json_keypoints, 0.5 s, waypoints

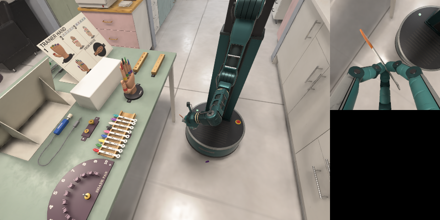R 367 -145 683, -29 -30 -91, -25 94 -23, 0, tips 0 -7 152, 9 5 153, -6 3 152. Base. Camera 922 9 1556, -54 -30 -79, -41 91 -7
{"arm": {"points": [402.2, -108.7, 792.1, 369.9, -154.3, 685.5, 364.9, -135.5, 680.8], "thumb": [0.0, -7.0, 151.9], "index": [8.6, 4.9, 152.6], "middle": [-5.9, 3.4, 151.7]}, "base": [0.0, 0.0, 0.000]}

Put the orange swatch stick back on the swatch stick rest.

{"arm": {"points": [509.6, -171.9, 957.5, 483.3, -210.0, 846.3, 476.4, -191.5, 843.4], "thumb": [0.0, 4.9, 145.4], "index": [-8.5, -4.9, 141.6], "middle": [8.4, -4.7, 141.8]}}
